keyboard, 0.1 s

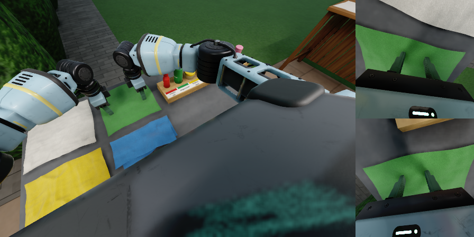R -188 471 410, -1 100 0, 54 1 -84, 51. L -330 471 319, 0 100 0, -54 0 84, 48. Base. Head -31 61. Camera 1284, 0 87 49, 100 0 0

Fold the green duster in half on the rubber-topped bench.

R> f1 x4 L> f1
